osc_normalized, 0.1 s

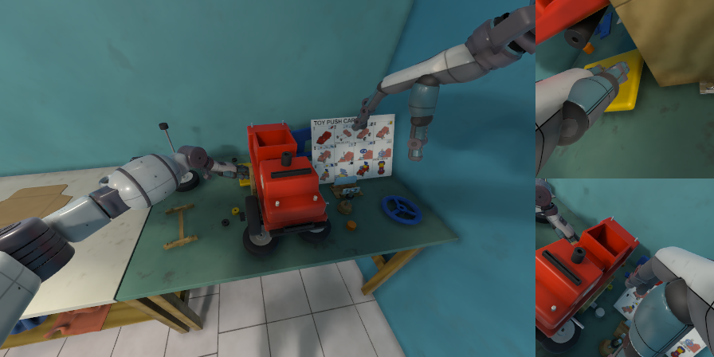R 527 -317 1224, -1 0 -100, 97 26 -1, 119, tips 21 -14 152, 30 130 154, 6 130 155. L 855 74 813, 1 -1 -100, -56 83 -2, 36, tips 72 -128 92, 37 -177 119, 7 -191 124. Base. Head -9 41. Camera 215 -13 1412, 74 -11 -66, -15 -99 0

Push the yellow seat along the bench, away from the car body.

[0.000, 0.000, 0.000, 0.000, 0.000, 0.000, -1.00, 0.000, 0.000, 0.000, 0.000, 0.000, 0.000, 0.000, 0.000, 0.000, -0.013, 0.076, 0.005, -0.001, -0.003, 0.076, 0.42, 0.000, 0.000, 0.000, 0.000, 0.000, 0.000, 0.000, 0.000, 0.000, 0.000, 0.000, 0.000, 0.000, 0.000]
